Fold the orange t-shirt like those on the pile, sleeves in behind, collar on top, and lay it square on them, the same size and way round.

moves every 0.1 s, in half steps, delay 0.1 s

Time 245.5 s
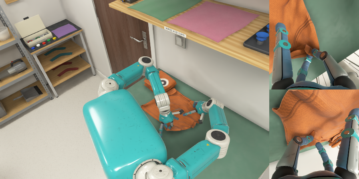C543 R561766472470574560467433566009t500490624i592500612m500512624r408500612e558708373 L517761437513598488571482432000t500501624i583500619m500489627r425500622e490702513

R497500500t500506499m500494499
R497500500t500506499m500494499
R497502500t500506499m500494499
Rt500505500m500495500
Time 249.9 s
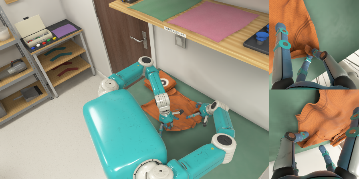C543 R566765467470574560467433566038t500475623i596500609m500526623r410500613e562708367 L517761437513598488571482432000t500501624i583500619m500489627r425500622e490702513

R492504509t500507497i496500503m500489496r497500498
R493504512501504498500t500496502i501500499m500504502r497500497
R493504512r497500497
R491502514500502500500t500495502i502500498
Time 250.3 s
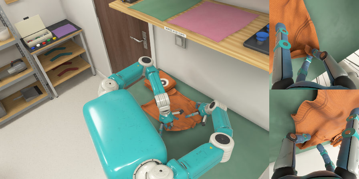C543 R564766469472574561469433567027t500479622i592500612m500519621r406500611e560708369 L517761437513598488571482432000t500501624i583500619m500489627r425500622e490702513

R491500514502502501500i503500497
R491498514i503500497e491496514
R493500515500502500500i503500497
R492498516
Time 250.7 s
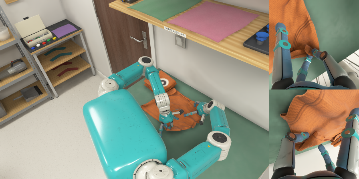C543 R563767472472573562470432567036t500475623i593500611m500524623r404500608e558708373 L517761437513598488571482432000t500501624i583500619m500489627r425500622e490702513

R491498514i503500497
R493496512
R494496511
R494498511
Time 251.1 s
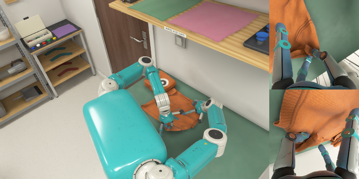C543 R562767475472574562470432567036t500475623i592500612m500524623r404500608e555709376 L517761437513598488571482432000t500501624i583500619m500489627r425500622e490702513

R494498508
hold
hold
hold
